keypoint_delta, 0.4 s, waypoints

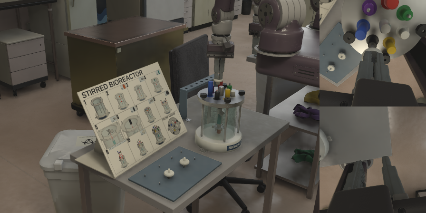R 422 469 1685, 0 100 0, 65 0 76, 30. L 218 486 1411, 0 100 0, 100 0 -8, 6. Base. Camera 782, 0 40 92, 100 0 0

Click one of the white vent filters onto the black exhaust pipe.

R500500500500500500500500500 L499500499493499500505499499 B500500500
